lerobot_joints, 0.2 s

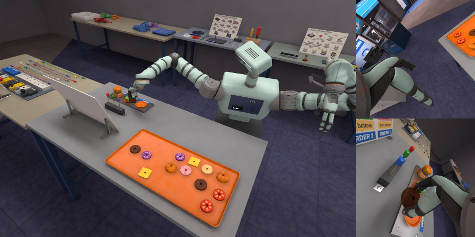R joints 93 138 -92 103 -141 108 -110, 244 -698 92, 0 0 -100, -46 -89 0, 54, tips 13 7 104, 18 73 105, 3 73 105. L joints 123 83 -54 105 140 -128 98, 483 242 331, 0 0 -100, -100 0 0, 81, tips 13 10 103, 18 -89 104, 3 -90 105. Torso joints 137. Base. Camera 1221 -133 782, -77 -20 -61, -28 96 4
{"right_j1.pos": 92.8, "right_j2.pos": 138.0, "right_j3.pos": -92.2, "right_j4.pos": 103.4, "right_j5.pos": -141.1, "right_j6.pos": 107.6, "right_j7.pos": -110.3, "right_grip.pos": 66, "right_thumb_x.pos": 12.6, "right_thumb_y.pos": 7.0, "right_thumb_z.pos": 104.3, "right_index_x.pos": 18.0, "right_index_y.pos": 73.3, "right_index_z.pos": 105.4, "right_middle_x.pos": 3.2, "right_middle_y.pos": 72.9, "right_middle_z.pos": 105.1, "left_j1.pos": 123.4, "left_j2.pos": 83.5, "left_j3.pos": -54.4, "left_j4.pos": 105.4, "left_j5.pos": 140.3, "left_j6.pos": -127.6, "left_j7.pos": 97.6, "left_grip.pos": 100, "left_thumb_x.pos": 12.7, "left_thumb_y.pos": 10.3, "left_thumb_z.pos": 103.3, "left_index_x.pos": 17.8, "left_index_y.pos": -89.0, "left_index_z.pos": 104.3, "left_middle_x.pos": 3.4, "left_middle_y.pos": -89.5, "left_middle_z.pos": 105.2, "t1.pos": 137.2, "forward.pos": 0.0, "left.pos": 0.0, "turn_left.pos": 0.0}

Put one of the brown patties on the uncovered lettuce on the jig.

{"right_j1.pos": 92.8, "right_j2.pos": 137.7, "right_j3.pos": -94.0, "right_j4.pos": 97.1, "right_j5.pos": -141.9, "right_j6.pos": 110.4, "right_j7.pos": -109.9, "right_grip.pos": 48, "right_thumb_x.pos": 12.6, "right_thumb_y.pos": 11.5, "right_thumb_z.pos": 104.3, "right_index_x.pos": 18.0, "right_index_y.pos": 71.2, "right_index_z.pos": 105.4, "right_middle_x.pos": 3.1, "right_middle_y.pos": 71.7, "right_middle_z.pos": 105.1, "left_j1.pos": 123.5, "left_j2.pos": 83.4, "left_j3.pos": -54.4, "left_j4.pos": 105.4, "left_j5.pos": 140.3, "left_j6.pos": -127.6, "left_j7.pos": 97.6, "left_grip.pos": 100, "left_thumb_x.pos": 12.7, "left_thumb_y.pos": 10.3, "left_thumb_z.pos": 103.3, "left_index_x.pos": 17.8, "left_index_y.pos": -89.0, "left_index_z.pos": 104.3, "left_middle_x.pos": 3.4, "left_middle_y.pos": -89.5, "left_middle_z.pos": 105.2, "t1.pos": 137.1, "forward.pos": 0.0, "left.pos": 0.1, "turn_left.pos": 0.0}
